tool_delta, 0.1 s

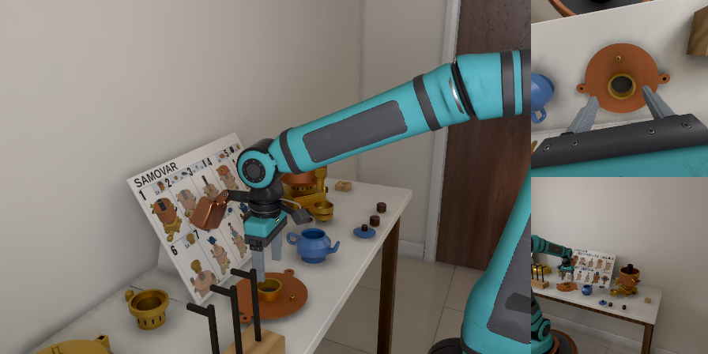R -13 487 821, 1 100 1, -41 1 -91, 77. Camera 564, -1 33 94, 100 4 0

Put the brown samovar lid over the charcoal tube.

R501506514499500499500
